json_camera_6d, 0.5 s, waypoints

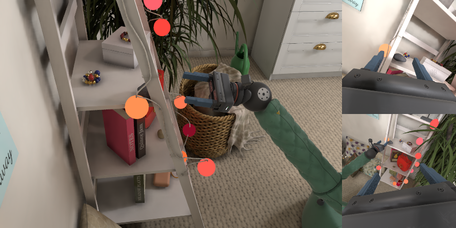R 474 -455 964, -87 49 -7, -49 -83 28, 110. L 48 -74 800, -97 -11 -22, -4 -82 57, 78. Camera 1261, 4 -76 -64
{"right": {"position": [0.474, -0.455, 0.964], "rotation": [-0.080, -0.272, -0.959, -0.491, -0.827, 0.275], "gripper": 0.110}, "left": {"position": [0.048, -0.074, 0.800], "rotation": [0.247, -0.560, -0.790, -0.037, -0.821, 0.570], "gripper": 0.078}}

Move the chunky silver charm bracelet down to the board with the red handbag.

{"right": {"position": [0.474, -0.455, 0.964], "rotation": [-0.079, -0.271, -0.959, -0.491, -0.827, 0.274], "gripper": 0.110}, "left": {"position": [-0.041, -0.147, 0.833], "rotation": [-0.233, -0.641, -0.731, -0.139, -0.722, 0.678], "gripper": 0.078}}
